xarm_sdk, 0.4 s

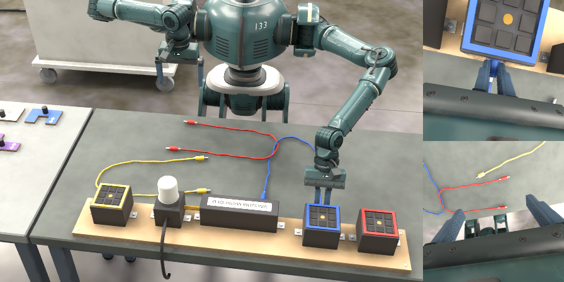R 385 -158 303, 0 0 -100, 0 -100 0, 110. L 625 281 56, 47 -1 -88, -1 -100 1, 14. Base. Camera 1657 130 1185, -75 -12 -65, -14 99 -2
right.set_servo_cartesian([385.4, -158.2, 303.4, -180.0, 0.0, 0.0])
right.set_gripper_position(850)
left.set_servo_cartesian([625.1, 280.7, 56.1, 179.5, -27.8, -0.5])
left.set_gripper_position(107)
base.move(0.0, 0.0, 0.0)

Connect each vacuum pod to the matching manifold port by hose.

right.set_servo_cartesian([385.3, -158.3, 303.4, -180.0, 0.0, 0.0])
left.set_servo_cartesian([624.5, 280.8, 56.1, 179.5, -27.7, -0.5])
left.set_gripper_position(277)
